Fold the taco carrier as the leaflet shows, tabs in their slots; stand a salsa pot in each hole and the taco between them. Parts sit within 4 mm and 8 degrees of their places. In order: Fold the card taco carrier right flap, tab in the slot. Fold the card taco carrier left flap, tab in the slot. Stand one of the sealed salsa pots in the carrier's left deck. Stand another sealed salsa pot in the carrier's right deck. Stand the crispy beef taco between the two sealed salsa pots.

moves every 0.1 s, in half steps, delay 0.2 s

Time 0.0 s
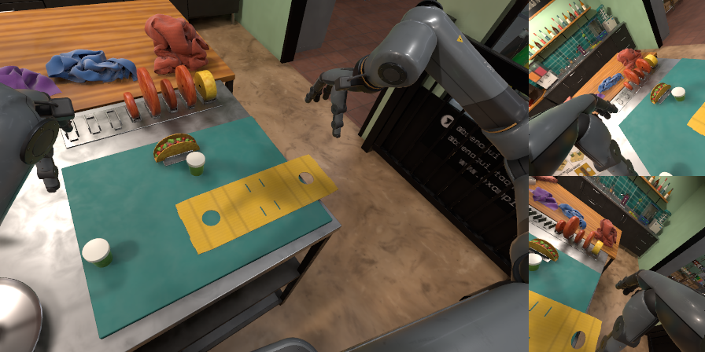C551 R551597375500600499467500594096t517487622i529606624m506607625r482607621e642579333 L437587323499600501533501406096t517513622i529394623m506393625r482393621e430597232

hold
B495500500
B482500500
B467500500
B457500501
B458500501
B467500501
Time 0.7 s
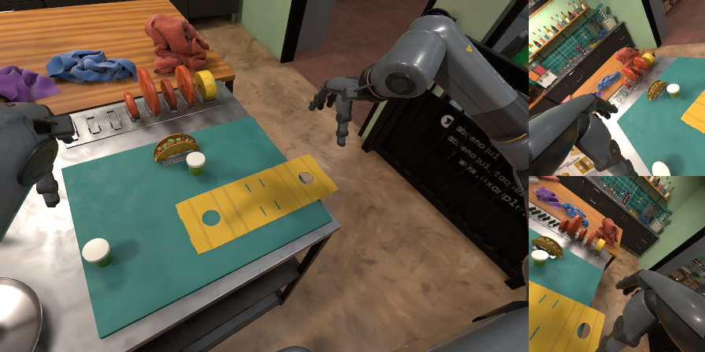C551 R555597364500600499466501594096t517487622i529606623m506607625r482607621e646579321 L441587312500600500533501406096t517513622i529394623m506393625r482393621e434597220

B484500500
hold
hold
hold
hold
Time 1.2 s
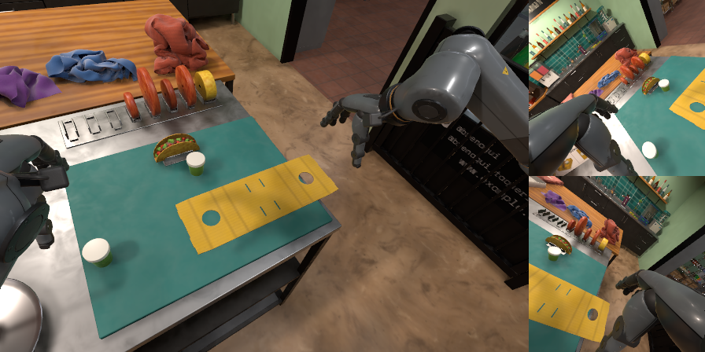C551 R557598356500600499466501594096t517487622i529606623m506607625r482607621e649579313 L443587304500600501533501406096t517513622i529394623m506393625r482393621e436597212

hold
hold
hold
Lt502499500i500499499
Lt527482503i501490496m500494499r500498500
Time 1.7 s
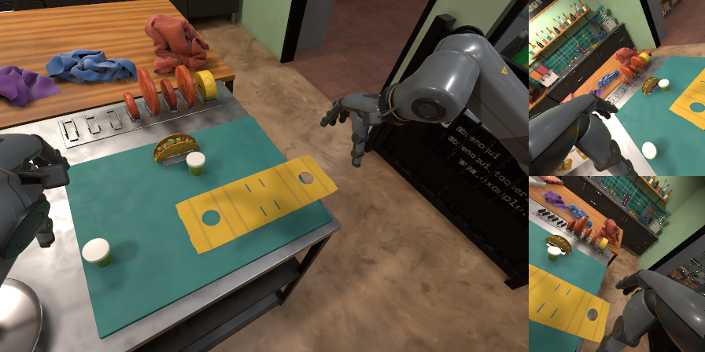C551 R558597356500600499466500594096t517487622i529606623m506607625r482607621e649579313 L444587304499600501533501406096t517513622i529394623m506393625r482393621e436597212

Lt554453493i502481490m500481496r499489496
Lt557424474i504469478m500470490r498476488
Lt526411456i503473478m500464481r497474484
R500500500 Lt492427458m500477485r497476482
Lt479458475i501493492
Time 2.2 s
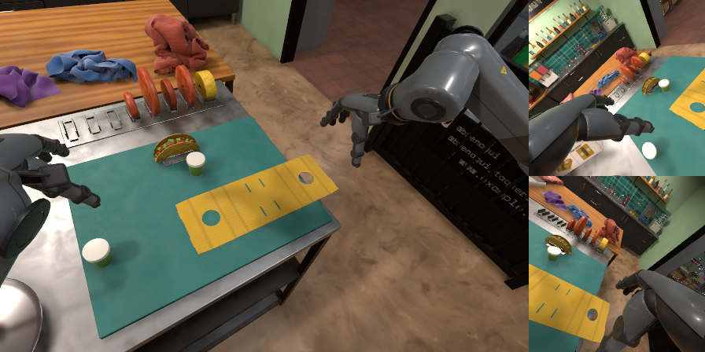C551 R558597356500600499466500594096t517487622i529606623m506607625r482607621e649579313 L444587304500600501533501406061t582441600i532364604m506362615r480371611e436597212

Lt485485492i500499499m500496496r499493493
Lt495501505i499506506m500515511r500503503
Lt492509512i498517515m500563520r504542521
Lt485515516i497522518m500602491r508590506
Lt476516513i497524516m500588448r508597461
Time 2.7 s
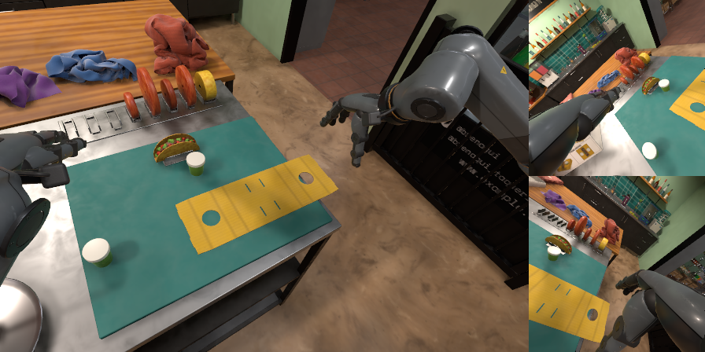C551 R558597356500600499466500594096t517487622i529606623m506607625r482607621e649579313 L444587304499600501533501406018t562404581i532365604m506373620r479368608e436597212

Lt481512507m500545441r504561443
Lt489506501i499510505
Lt495505502
Lt497504502m500500497r500500494
R499506503t500504501i500496501m500496500r500496500 L505504504500506500500t498502501r500499496
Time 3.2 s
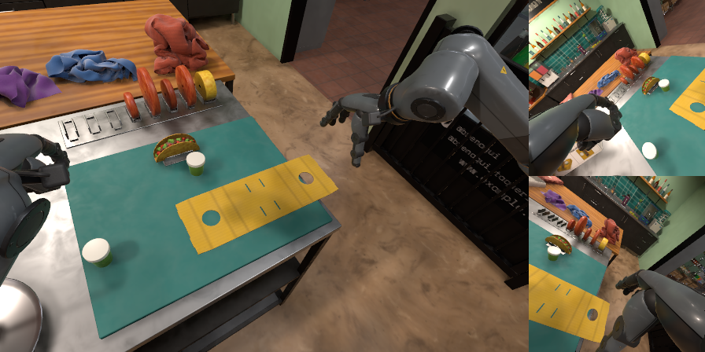C551 R558597356500600499466500594096t517487622i529606623m506607625r482607621e649579313 L444587304499600501533501406000t537420593i530389621m506460566r487464564e436597212

R500520507497502499500t500509502i499491501m500490500r501490500 L519520514500520500500t499501501
R498532511497506499500t500510501i499489501m500488500r501488500 L529532524500530500500t500500499
R497538514497506499500t500512501i499488500m500488500r501489500 L531538527500534500500
R499538513497506499500t500512500i499488500m500488500r501488500 L533538526500536500500
R499538513497506499500t500511500i499489500m500488500r501488500 L534538525500536500500
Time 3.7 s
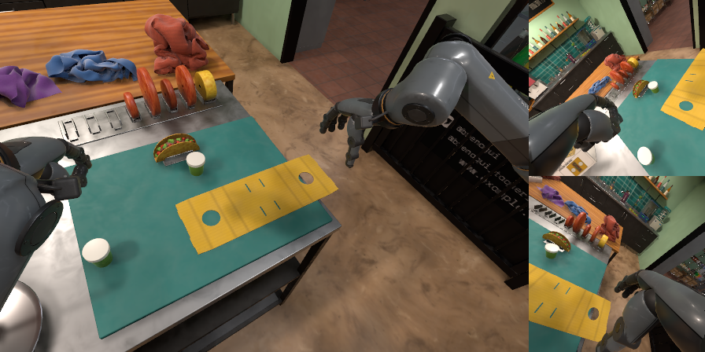C551 R557603358500600498469502595079t517498624i528594625m506595625r483594621e648581313 L449593308499600501514501401000t535422594i530390621m506460565r487463560e437600213

R499536513497504499500t500511500i500495500m500489500r501489500 L533536526502536499500
R499538513496504498500t500504500i500495500m500495500r500495500 L533536526502536499500
R499538513496506498500t500503500i500496500m500497500r500497500 L533536526500536500500
R498538511497506499500t500499500i500499500 L533536526500536500500
R499538513497506499500t500508500i500497500m500497500 L533536526499534498500
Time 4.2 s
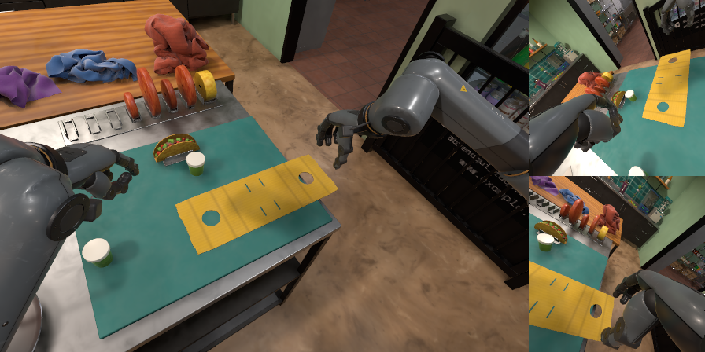C551 R557613361501600494474506596054t517511624i527582625m506582625r484581621e646584314 L458603315499600500479500402000t536422594i530390621m506460565r487463560e439604218

R499536513t500502500i500499500m500499500 L533536526499534498500
R499536513497504499500t500506500i500496500m500498500 L533538526502536499500
R499538513497506499500t500499500i500500499m500501500 L533536526502536499500
R498538511499506498500i500501500 L533538526500536500500
R500538510499504498500i500501500m500501500e490522500 L530540526500534500500
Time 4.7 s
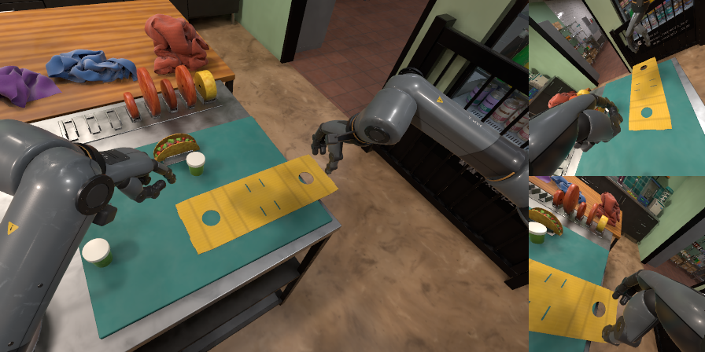C551 R556624364501600491479509597047t517516624i526579625m506579625r484580621e645588314 L467613322500600500448500415000t536422594i530390621m506460565r487463560e441607225

R500538507497504499500e492522498 L533546526502536499500
R500538507t500499500 L533552526502536499500
R499538506 L530560523500532500500
R499540503 L524572517500524500500
R501538502500502500500 L515576511500516500500
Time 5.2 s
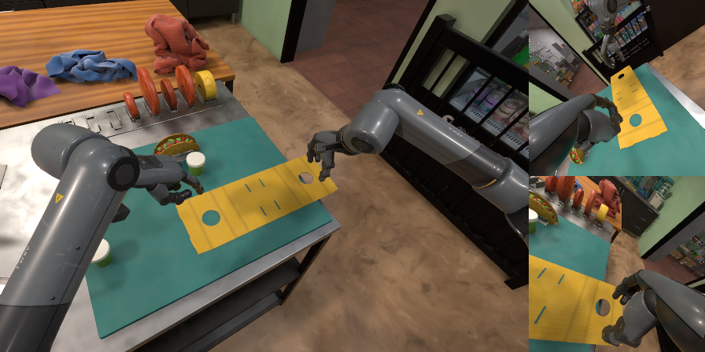C551 R556634367502599489482511598050t517514624i527580625m506580625r484580621e643593314 L475627329500600500423500436000t536422594i530390621m506460565r487463560e446611234

R500532500 L506570505500508500500
R499526498500500500500 L503556501
R500518500 L501540497
R500510500 L499524498
L500510500
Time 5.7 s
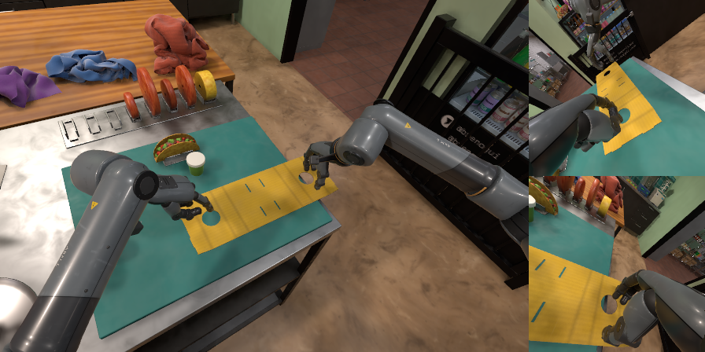C551 R556642367502599489482511598050t517514624i527580625m506580625r484580621e643596313 L477644331500600499418500442000t536422594i530390621m506460565r487463560e449616234

hold
hold
R497520499 L504518499
R494538502 L509536499
R494538502 L509538499
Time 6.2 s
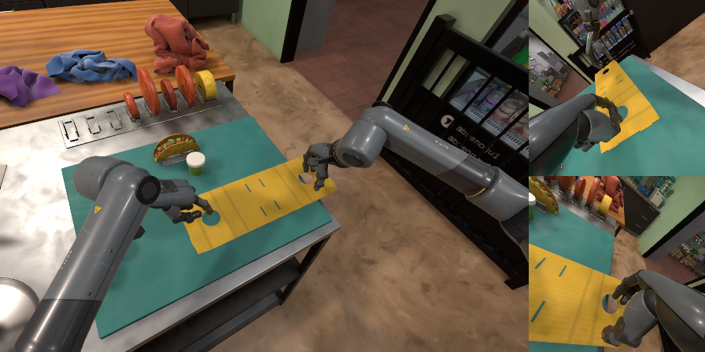C551 R556644367502599489482511598050t517514624i527580625m506580625r484580621e643596313 L478646331500600500418500442000t536422594i530390621m506460565r487463560e449617233

R497526502 L505526497
R495514506 L508514490
R490504514i500501500 L512508482
R481504525 L516508474i500500499
R475502534 L520506469
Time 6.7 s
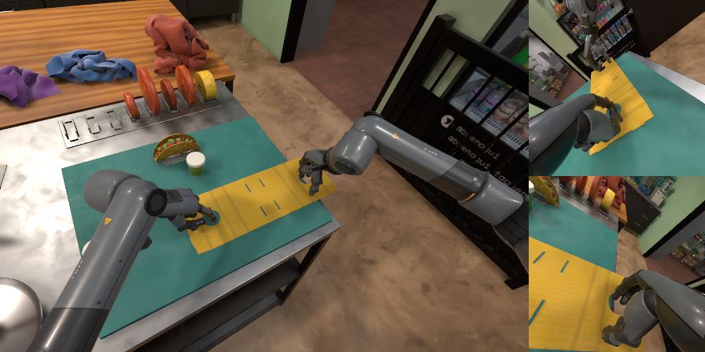C551 R554650368502599490482511598049t517514624i526577624m506580625r484580621e640598313 L480652329501600501419501442000t536422594i530389620m506460565r487463560e450619231

R465502541i500505501 L528506464i500502500
R457502544i501506501e444508517 L538504459i500502501
R451502541 L545504459
R445504536i501506501 L549504466i500502501
R441504531i501506501 L551506472i500503501
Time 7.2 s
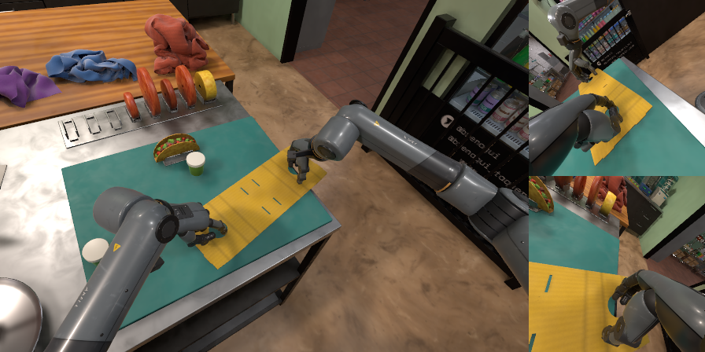C551 R544650379502599489482511598049t517514624i526578625m506580625r484580621e628599318 L488652320500600501419501442000t536422594i530388620m506460565r487463560e450621222

R439504528i501506500 L555506477i500503502
R437504521 L558506482
R434504517 L560506488
R434504509 L561508494
R432504503 L563508500
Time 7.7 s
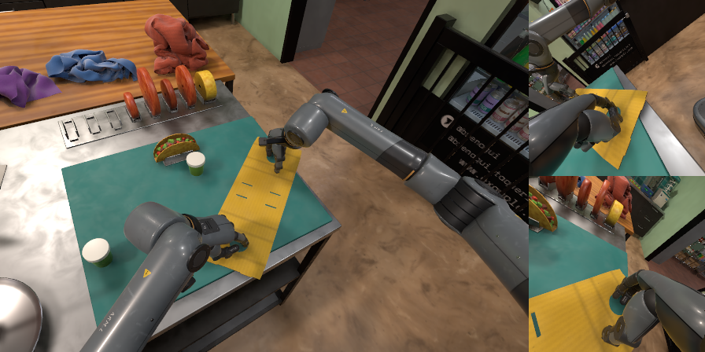C551 R528650385502599489482511598051t517514624i527581625m506580625r484580621e609597321 L502652315501600501419501441000t536422594i529392622m506460565r487463560e452624221

R434504499 L562508506
R439500493i500501500 L556506510i500500499
R465484488501500502500e476498497 L536492507
R499468481504500502500i500499500 L511478505i500498499
R533470456508500502500i500497500 L478472518i500496499
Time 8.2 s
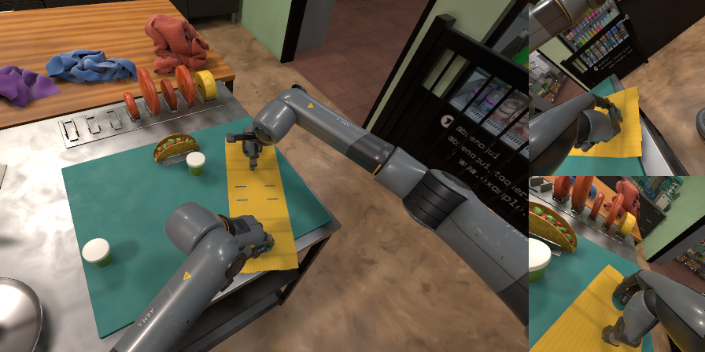C551 R512649384502599489482511598052t517514624i527583625m506580625r484580621e595595320 L516651316501600500419501442000t536422594i529394622m506460565r487463560e456627227

R554484427513500501500 L452476533
R561496412514500503500 L436484541
R559500409513500501500i500499500e593522487 L431490545
R555500407513500501500 L434494548
R548498404513500501500 L440496554
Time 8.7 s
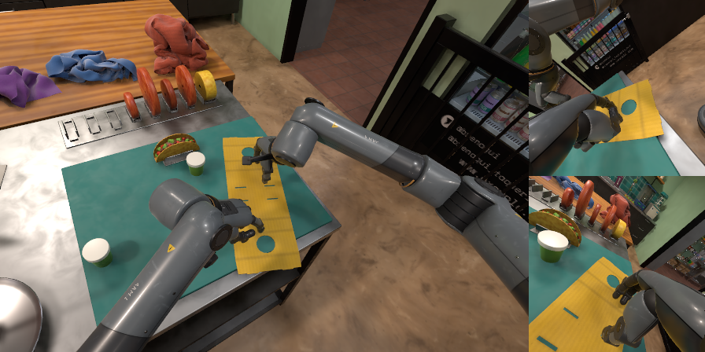C551 R525644366500600502482498598050t517514624i527581625m506580625r484580621e619599320 L504646325500600500418500442000t536422594i530390621m506460565r487463560e453622233

R537500399514500503500 L454496561
R528504396514500503500 L469498568
R517504394513500501500e513490501 L487502570
R504504393514500500500e484472516 L503504568
R494506392516500501500e457460525 L517506566
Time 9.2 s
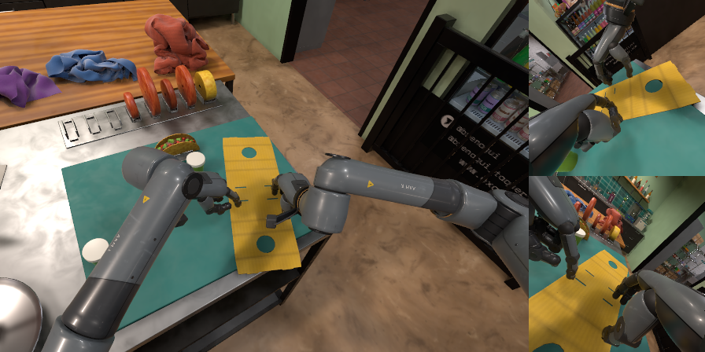C551 R535644339497599516483484597050t517514624i527580625m506580625r484580621e631599317 L493645342500600499418500442000t536422594i530390621m506460565r487463560e455617246

R488506394514500503500e436462527 L523508565
R488506409513500501500e425472522 L522508557
R489506420510500500500e419474517 L521506549
R492504442507500500500e432476510 L517504535
R494502463504500499500e451478507 L510500522
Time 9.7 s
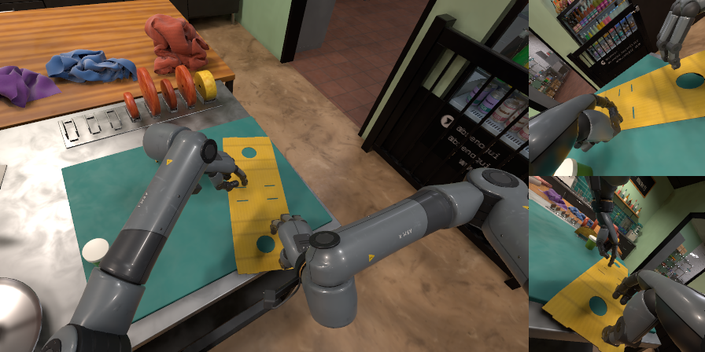C551 R532646313494596529483471594050t517514624i527580625m506580625r484580621e615591323 L498647358500600499418500442000t536422594i530390621m506460565r487463560e464613260

R498502482e475488503 L504500509
R498500494500500500500e491496501
R500500500
hold
R500502500t500503500i500497500m500497500r500497500 L500502500
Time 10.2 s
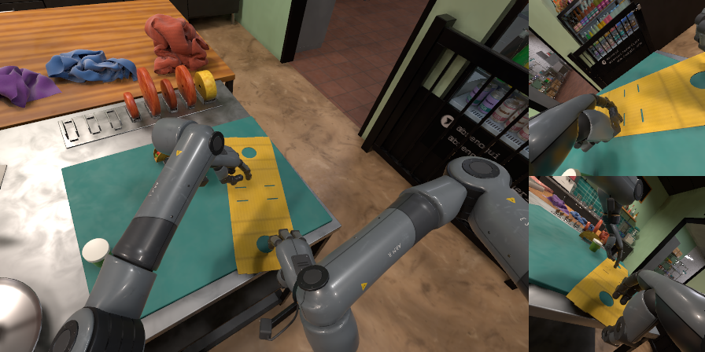C551 R532646309494595531483468593050t517514624i527580625m506580625r484580621e608588323 L499647361500600500418500442000t536422594i530390621m506460565r487463560e465612263

R499514498503502501500t500505500i500495500m500495500r500495500e487494502 L499514503
R497528499507502500500m500495500r500495500e470490502 L499528506501502502500
R497532499508502502500t500505500i500495500m500495500r500495500e464488501 L497532507
R500528500508500502500t500505500i500495500m500495500r500495500e468486500 L498528504
R500516507508500502500i500495500m500495500r500495500e473482499
R499508516508500502500t500505500i500495500m500495500r500495500e481482501 L500520500i500502501
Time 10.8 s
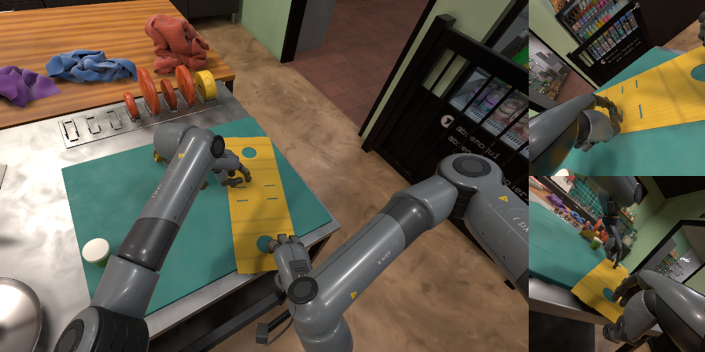C551 R531652308494593536484464592039t517519624i526574625m506574625r485574621e601585323 L499651362500600501418501443000t536422594i530389620m506460565r487463560e467613263

R496504519507500500500t500505500i500495500m500495500r500495500e487484502 Li500503501
R496502519507500500500t500505500i500495500m500497501r500495500e486484500 Li500504501
R497492514t500501500i500495500m500497501r500495500e489476502 Li500504502
R500482510i500495500m500497501r500495500e492466503
R500472510t500501499i500495500m500496500r500494500e494458502 Li500505502
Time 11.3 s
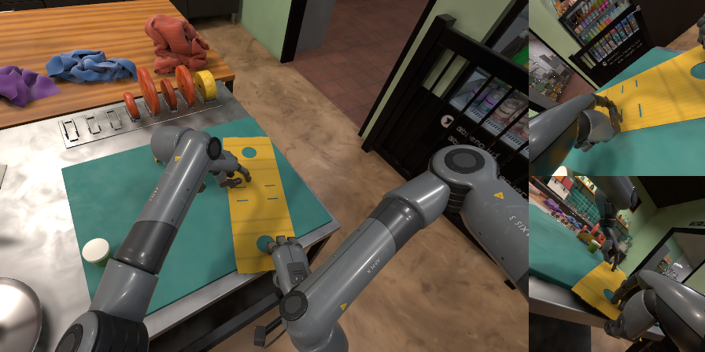C551 R531652311493590543484456589026t517523624i525566625m506565624r486566621e597580324 L499652362502600502418503443000t536422594i530388619m506460565r487463560e467614262

R498468511498500501500i499495500m500501500r500494500e494450502
R498466511i499495500r501494500e492446498 L500518500495500506500i499505502
R498466511i499494500m500502500r501494500e493442497
R496468512i499494500r501494500e498450497 Li499506502
R497472514i499494500r500495500e502462496
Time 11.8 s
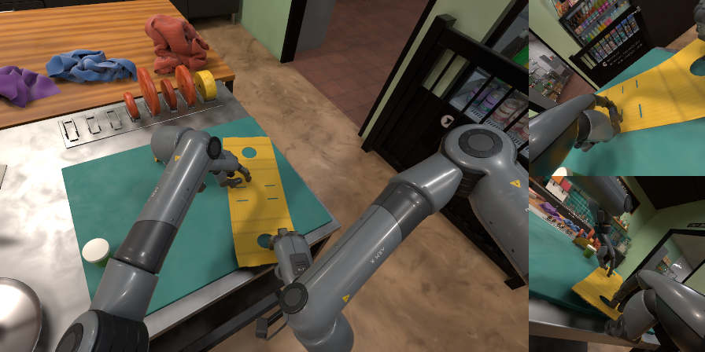C551 R531644313492590543485456589022t517524623i525559625m506564624r486558621e595567323 L499652362503600502418503443000t536422594i530388620m506460565r487463560e467613263

R499476516t500507499i500497499m500499500r500500499e505466497
R498478518497500499500t501519496i499492496m500496499e507464495
R498478521t503528491i499488493m500493497r500502500e504458492 Li499506503
R495480521497500499500t503526490i499489494m500493497e500456490
R496488515t503521492i499487494m500493498r500499500e500470493 Li499507503
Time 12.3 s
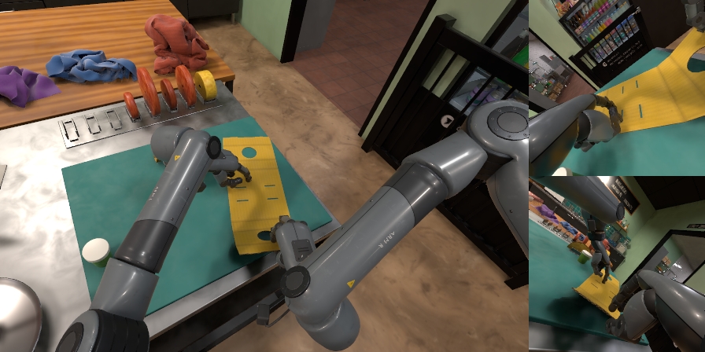C551 R530637317493590542485457589006t517533622i524550623m506562624r487554620e596556322 L499652362503600502418503443000t536422594i530389620m506460565r487463560e467613263

Rr500497500
Ri499484493m500497500r500497500 Li499506502
Rt503520493i498482493m500497500r500496500
R499502503497500499500t503520492i498481492r500496500
R499504503483500497500t503522491i498481491m500497499 Li499507502
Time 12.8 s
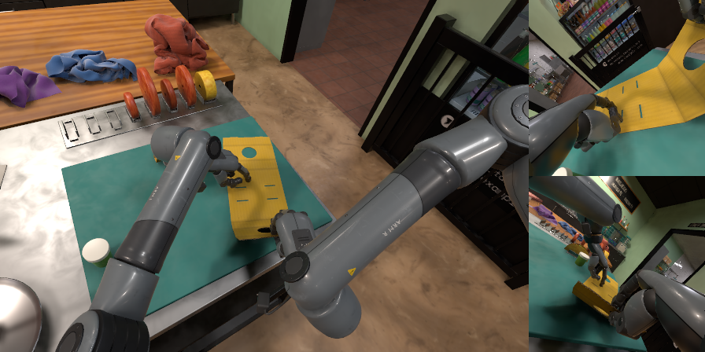C551 R530635319493591542485458589000t517538621i524551623m506553621r487553621e596552321 L499652362503600502418503443000t536422594i530389621m506460565r487463560e467613263

R499508503469500494500t503524490i498480491m500497499r500495498
R501510504462500494500r500494497
R501512504462500494500
R499514506461500493500t504527489r500497498
R499514506461498493500
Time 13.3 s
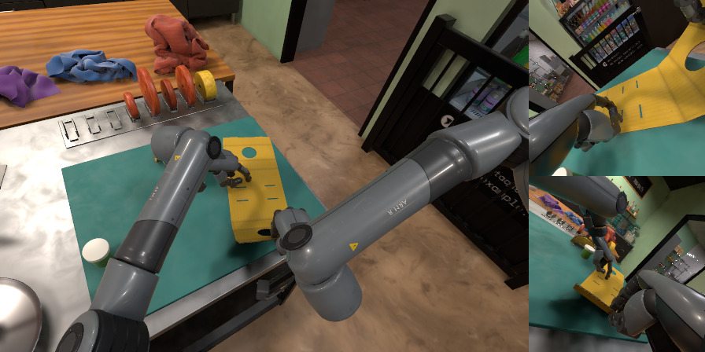C551 R530636318496598521484478596000t516535623i524548624m506550621r487549621e605552322 L499652362503600502418503443000t536422594i530389620m506460565r487463560e467613263

R500516507462498494500m500500501r500498499 Li499508503
R498518508462500494500
R498518508461500493500
R500520510461500493500
R500522510462500494500
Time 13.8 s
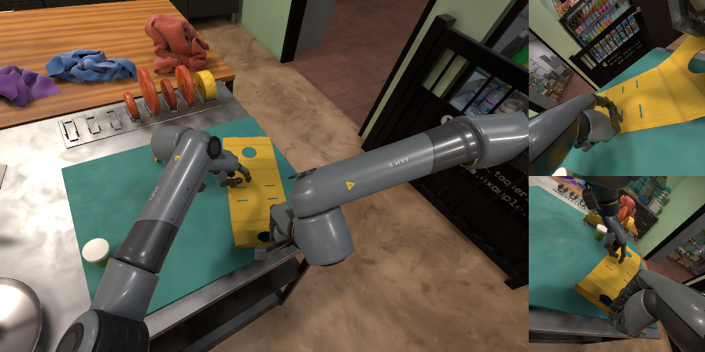C551 R530640317502599487484513598000t516535623i524548624m506550622r487549621e614556323 L499652362503600502418503443000t536422594i530389620m506460565r487463560e467613263

R500522510462500494500
R500522510462500494500
R500522510465498495500
R500516507478498496500 Li499509503
R500504507492500498500
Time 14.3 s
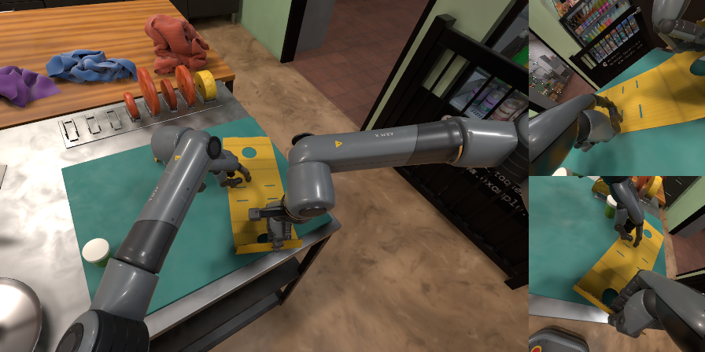C551 R530645318508588453486547587000t516535623i524548624m506550622r487549621e616565324 L499652362503600502418503443000t536422594i530389620m506460565r487463560e467613263

R499484513496500501500t505527488i498481490r500499500
R498468521494500499500
R496462529493500497500
R493466536494500499500
R492470552496500501500
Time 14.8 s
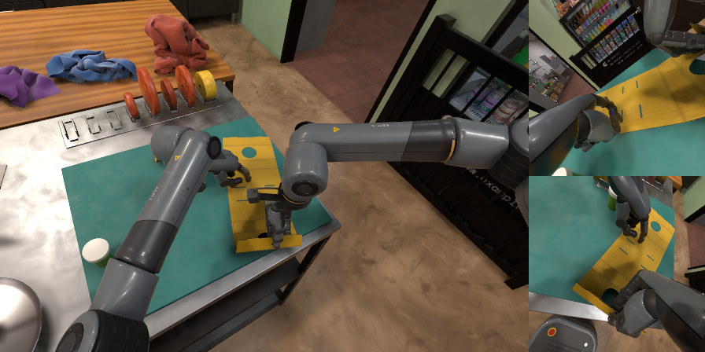C551 R529641320509583445486555582000t517536623i524548624m506550622r487550621e616564324 L499652362503600502418503443000t536422594i530390620m506460565r487463560e467613263

R491476562
R492490559m500499499r500497499
R494502548
R494508541
R496510537 Li499510503
